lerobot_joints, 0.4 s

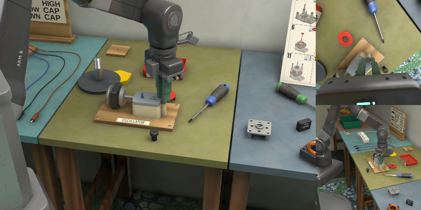R joints 73 35 84 0 61 -168, 143 -491 75, 0 0 -100, -100 -9 0, 16. Torso joints 355. Base. Camera -702 -4 700, 73 -40 -56, -49 -87 -1
{"j1.pos": 72.8, "j2.pos": 34.6, "j3.pos": 84.5, "j4.pos": 0.0, "j5.pos": 61.1, "j6.pos": -167.7, "grip.pos": 14, "t1.pos": 355.1, "forward.pos": 0.0, "left.pos": 0.0, "turn_left.pos": 0.0}

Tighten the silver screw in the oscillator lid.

{"j1.pos": 72.8, "j2.pos": 34.6, "j3.pos": 84.5, "j4.pos": 0.0, "j5.pos": 61.1, "j6.pos": -167.5, "grip.pos": 0, "t1.pos": 355.1, "forward.pos": 0.0, "left.pos": -0.3, "turn_left.pos": 0.0}
